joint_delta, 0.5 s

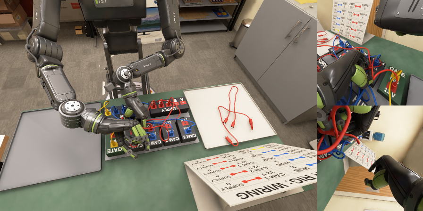R joints 58 11 -52 47 118 -38 -139, 704 20 174, 81 39 -44, -32 92 22, 13, tips 15 27 124, 15 67 125, 6 43 74, -10 41 66, -22 39 59. L joints 41 7 -63 82 -12 -82 126, 585 2 67, 50 -34 -79, -61 -79 -4, 2, tips 18 -34 106, 18 -57 108, 7 -45 64, -10 -43 57, -21 -42 52. Torso joints 430. Base. Camera 848 23 625, -54 16 -82, 21 98 5

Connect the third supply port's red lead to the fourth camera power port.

R500499501498501499498499t500500500i500500500m500500500r500500500l500500500 L503503487492505504512498t500496498i501505497m500500500r500500500l500500500 B500500500
